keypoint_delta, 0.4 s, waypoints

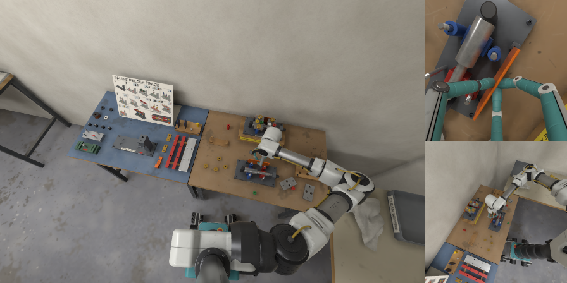R 276 1089 420, -1 100 -4, 22 4 98, 0, tips 0 -8 199, 4 4 199, -4 4 199. Base. Camera 1171, 0 89 45, 100 0 0

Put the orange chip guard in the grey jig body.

R500516500498499491502500507t500513495i485489493m517489492 B500500500
